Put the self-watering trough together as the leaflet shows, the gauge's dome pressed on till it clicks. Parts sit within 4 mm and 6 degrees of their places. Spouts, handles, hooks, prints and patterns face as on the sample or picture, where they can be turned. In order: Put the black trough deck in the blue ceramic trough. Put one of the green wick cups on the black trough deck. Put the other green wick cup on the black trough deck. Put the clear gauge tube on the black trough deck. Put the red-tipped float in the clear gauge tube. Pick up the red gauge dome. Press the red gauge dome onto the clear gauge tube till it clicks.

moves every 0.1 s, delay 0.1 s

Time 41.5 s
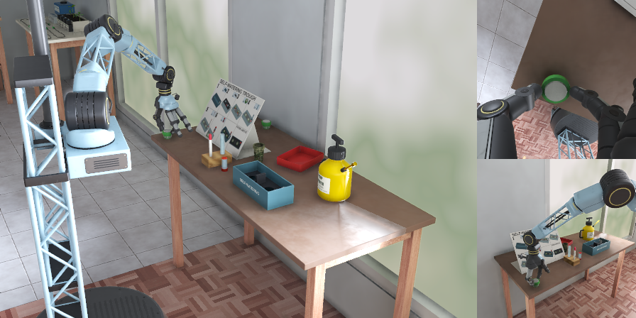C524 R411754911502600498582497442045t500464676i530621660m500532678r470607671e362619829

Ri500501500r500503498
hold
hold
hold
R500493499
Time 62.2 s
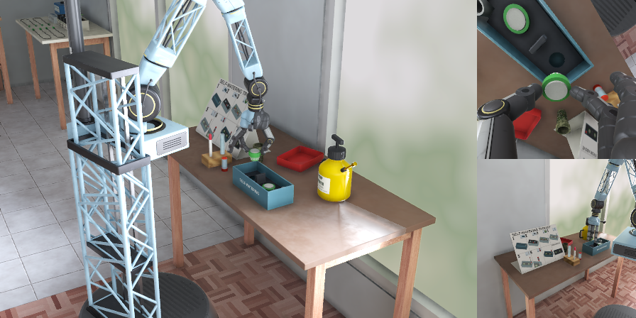C524 R514728784500599510404497527045t500465676i530594676m500533678r470594676e473553756

R497511495
hold
R500502500
R500500500
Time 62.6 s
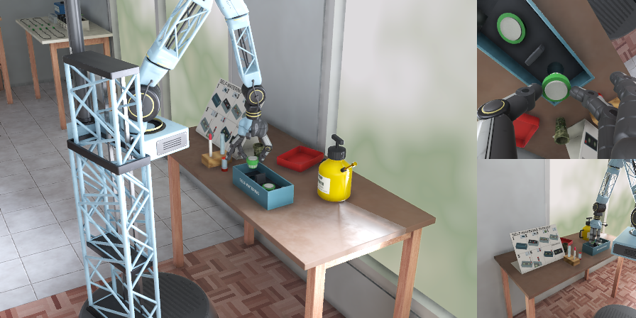C524 R513733781500599511404497527045t500465676i530594676m500533678r470594676e478555753

hold
R500500500
R500505500
R500510499501500499500
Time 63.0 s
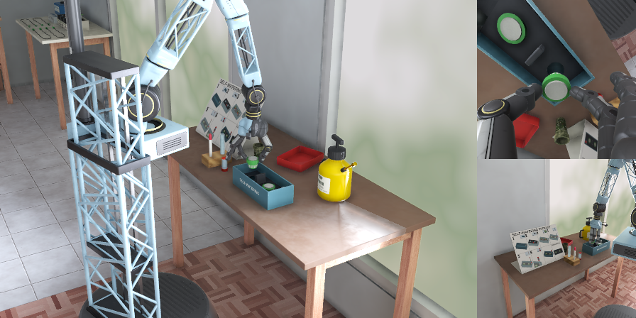C524 R513733781500599510404497527045t500465676i530594676m500533678r470594676e478555753

R500517499502500499500
R501521499
R501523499
R500522500
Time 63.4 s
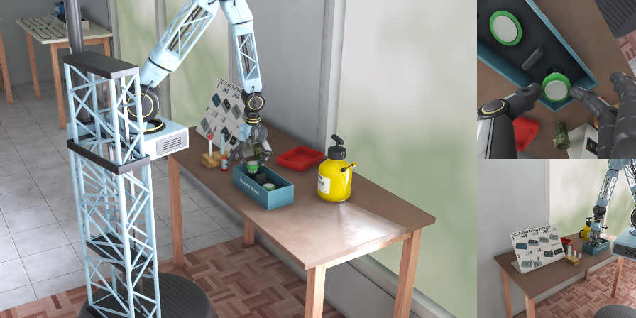C524 R513740780501599512404498527045t500465676i530594676m500533678r470594676e485560752

R499520500
R500518500
R500514500
R501508500
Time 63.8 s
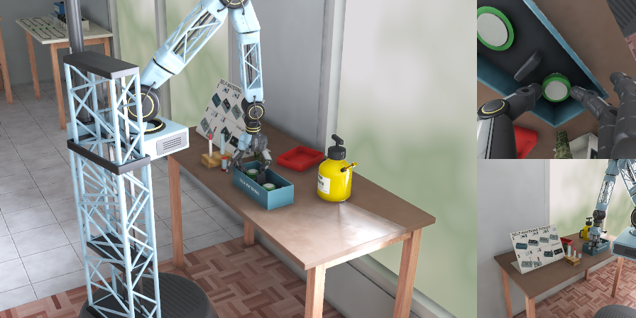C524 R513749780501599512404497527045t500465676i530594676m500533678r470594676e494567754

R500503500
hold
R500500499
hold
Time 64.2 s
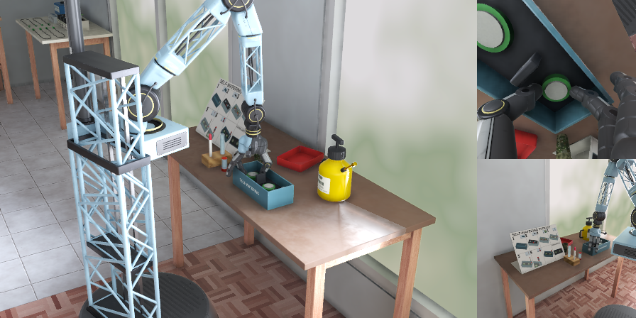C524 R513751780501599512404498527045t500465676i530594676m500533678r470594676e495569754

Rt500507499m500489498
R501500500t500502499m500496499
Rt500499500m500501500
R502500499
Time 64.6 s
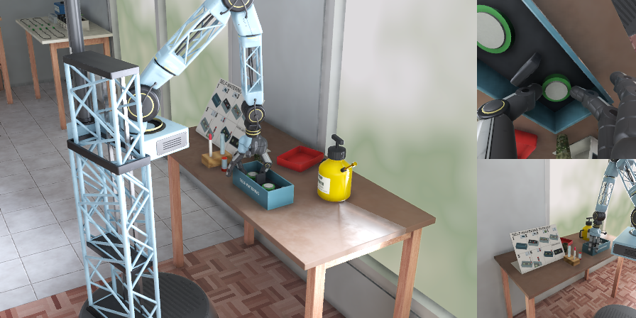C524 R513751780501599512404498527046t500464676i530594676m500533678r470594676e496569754

Rt500499500
Rt500498500m500500499
R500498500t500496500m500502500
R500493500t500497500
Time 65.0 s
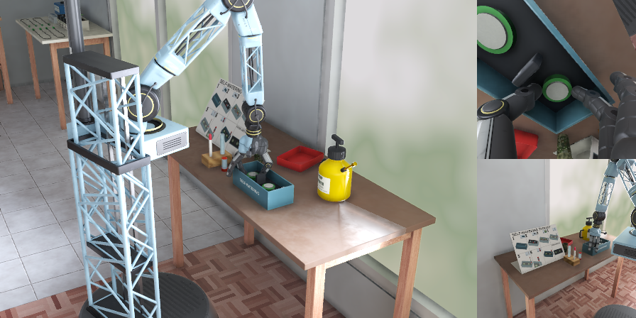C524 R513751780501599512404498527049t500463676i530594676m500536678r470594676e496569754

R500486500
R500479500i500511494r500511494
R499474501i500517491r500520489
R497472504i500517491r500520489
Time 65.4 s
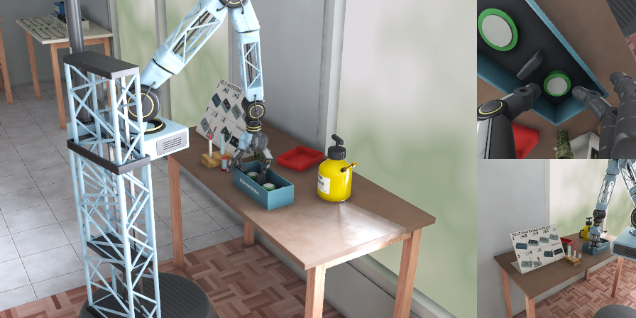C524 R514745780501599512404498527053t500461676i530596676m500537678r470596675e491564753

R495473509i500516490r500515490
R490476519499501501500i500514490r500512491
R485479528i500511491r500509493
R480482538498502501500i500507494r500507495e475488524
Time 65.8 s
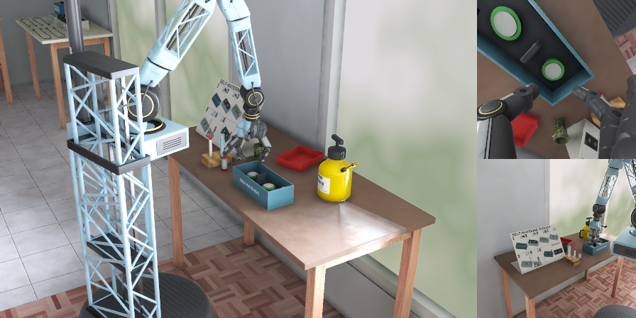C524 R511734784501599512404498527053t500461676i530617663m500537678r470618663e479556754

R477485543497503501500e479491524
R475488545497503502500i500505496r500501499e483494522
R476489546498502502500e486496519
R476489546498502502500i500503497e486497521
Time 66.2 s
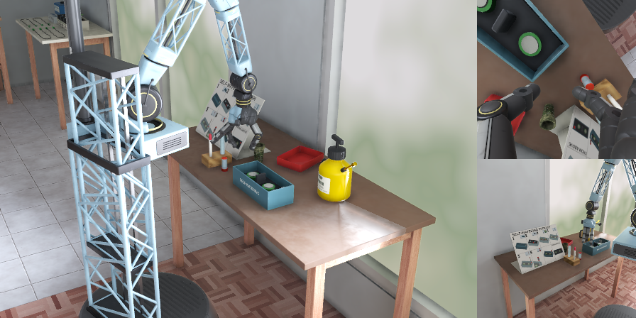C524 R502727801500600508405497531053t500461676i530622660m500537678r470623658e469552764

R475489546498503502500r500502498
R475490547498503501500
R476490545498502501500
R478493542498502502500
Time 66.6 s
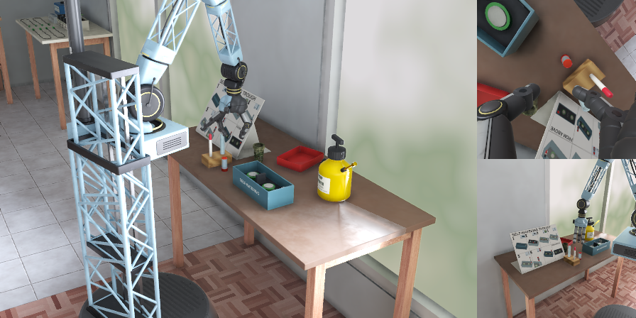C524 R491722821498600505406497535053t500461676i530624657m500537678r470623659e462550775

R480498538499502502500
R484505530499501501500
R488510522500501501500
R493511512
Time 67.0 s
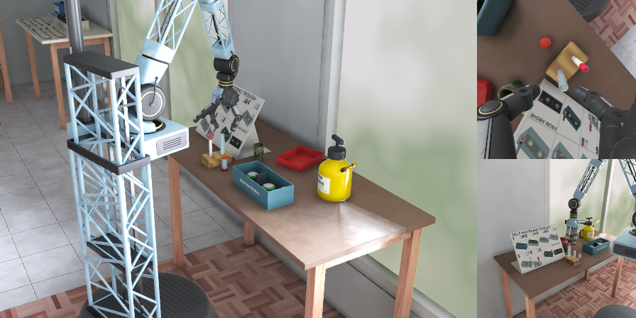C524 R483721837497600502407496537053t500461676i530625657m500537678r470623659e458552784

R498509504
R500505501
hold
R500500500
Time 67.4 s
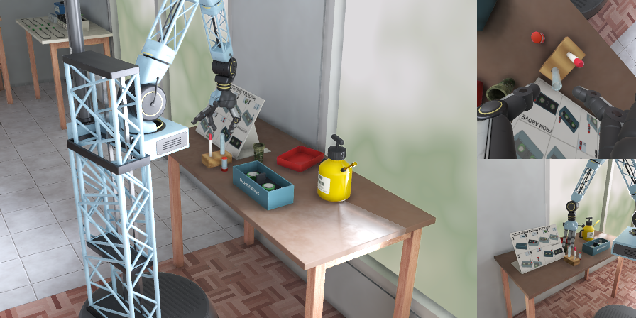C524 R481725841496600502408495538053t500461676i530625657m500537678r470623659e460555789

hold
Rt500502500m500498500r500502498
R499504500t500505500m500495500
R499509501499500500500
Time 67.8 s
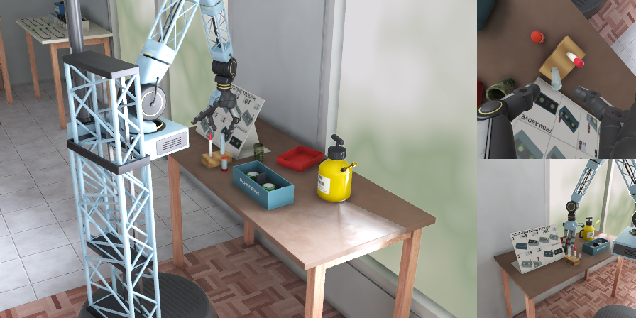C524 R481725841496600502408495538053t500461676i530625657m500537678r470623659e460555789

R499515501t500505500m500495500
R500519501t500505500m500495500
R500519500t500505500m500495500
R500517500t500505500m500495500
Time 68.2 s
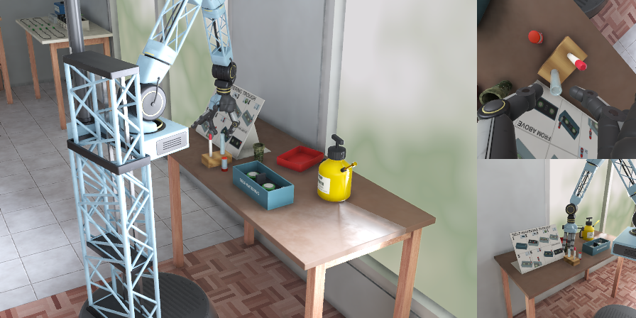C524 R480731841496600501408496538042t500466676i530625657m500531678r470622660e463558793

R500512500t500505500m500495500
R500508500t500505500m500495500
Rt500505500m500495500
R500501500t500505500m500495500
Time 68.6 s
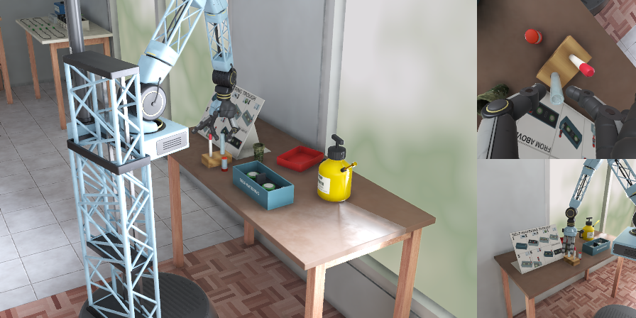C524 R480737841496600501408496538030t500472676i530625657m500525678r470622660e466561797

Rt500505500m500495500
Rt500505500m500495500
Rt500505500m500495500
Rt500505500m500495500
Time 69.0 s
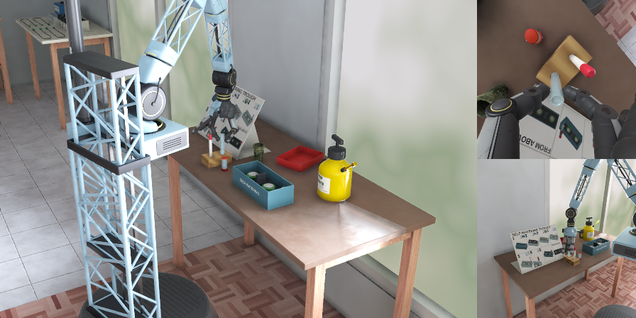C524 R480737841496600501408496538019t500477676i530625657m500520678r470622660e466562798

Rt500502499i500499501m500495498
Rt500506497i500494505m500489495r500499500
Rt500510496i500493506m500483492r500495504
Rt500511496i500492506m500483493r500492506
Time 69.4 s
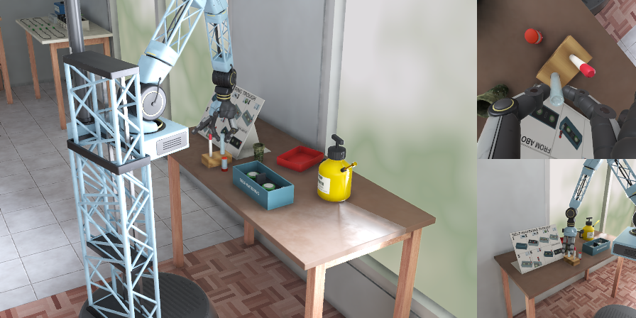C524 R480737841496600502408496538016t500478676i530623658m500518678r470621660e466562798

Rt500511496i500492506r500494505
Ri500492506r500496503
R500499500i500492505r500498501
R500493499i500492505
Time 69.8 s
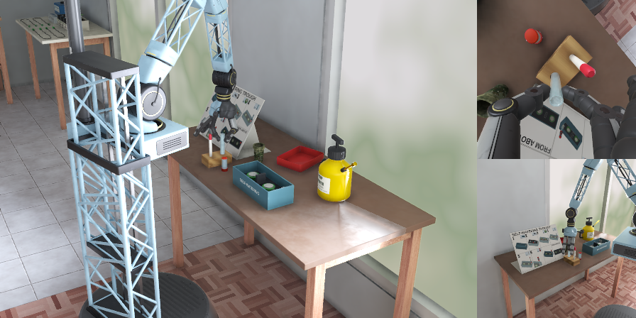C524 R480737841496600501408496538015t500479675i530614666m500517677r470611669e466562798

R500486499i500492505r500498501
R500478499i500492505r500495503
R501474498i500492505r500494503
R504472494i500492504r500495503
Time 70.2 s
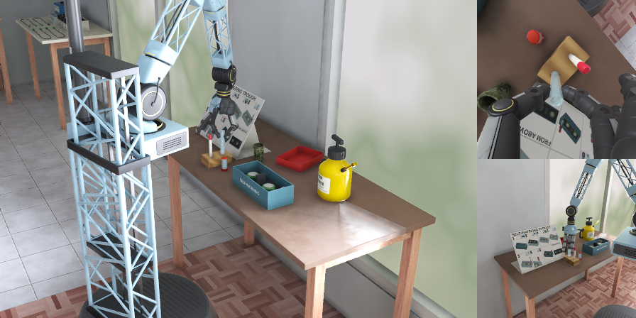C524 R480732841496600502408496538015t500479675i530604672m500517677r470607670e463558793

R509474486r500496502
R516478475r500495502
R523483465i500497501r500497502
R527488458r500496502
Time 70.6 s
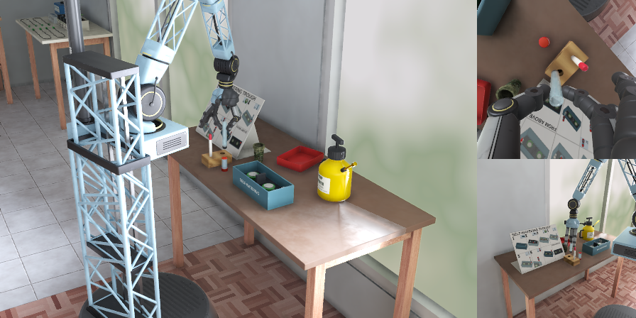C524 R484721835496600502408496538015t500479675i530596676m500517677r470601674e459552782

R530492455e502493472
R530494453500500500500t500511496r500499500e502495474
R530494453r500499500
R531494453
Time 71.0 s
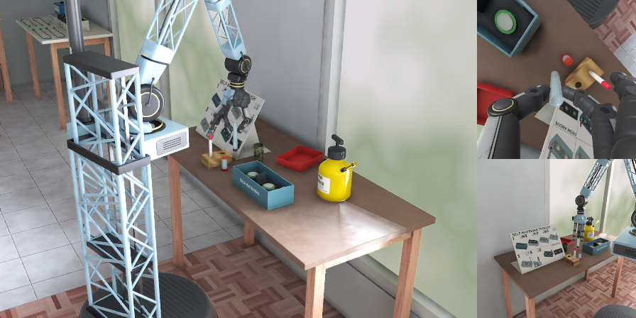C524 R497717816496600502407495538015t500479675i530594676m500517677r470597676e460548769

R531494453r500497501
R531494454
R530494454
R530494454
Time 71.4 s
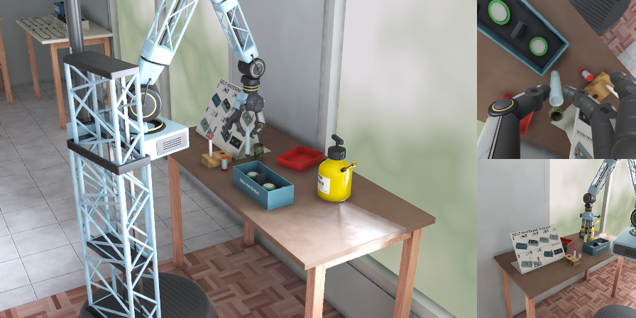C524 R510714796496600502407495538015t500479675i530594676m500517677r470595676e462547758

R531494454
R531494453
R531494453
R530494454
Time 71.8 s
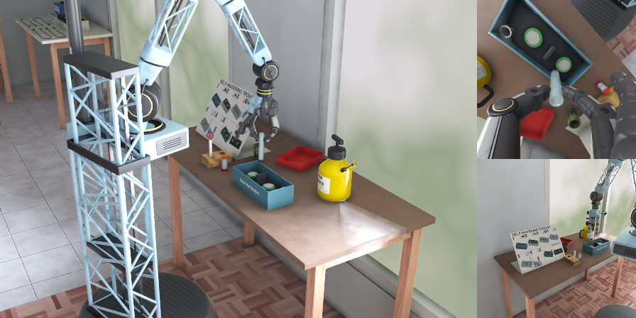C524 R523711776496600502407495538015t500479675i530594676m500517677r470595676e465548748

R530494454
R529495456
R527496460
R521499467
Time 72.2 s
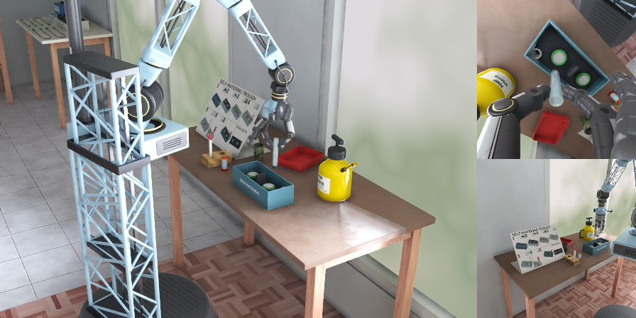C524 R536709756496600502407495538015t500479675i530594676m500517677r470595676e468549739

R516503475
R511506484
R505507492
R502504497
